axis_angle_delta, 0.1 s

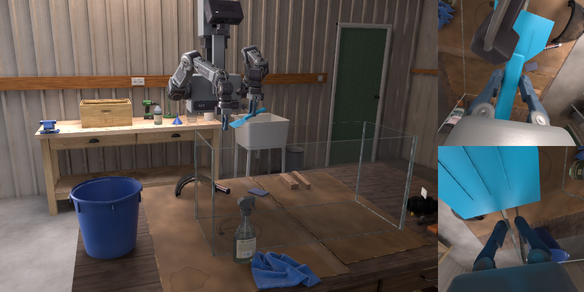R 445 -52 465, 0 0 -100, 100 0 0, 13. L 439 83 526, 0 -8 -100, -100 -1 0, 26. Base. Camera 2001 -484 805, -93 24 -26, 25 97 1

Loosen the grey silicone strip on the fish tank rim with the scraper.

right position: -0.3 0.0 0.0; rotation: 0.00 -0.99 0.12 0.1
left position: 0.0 0.0 0.0; gripper: 0.0
base: 0.0 0.0 0.0
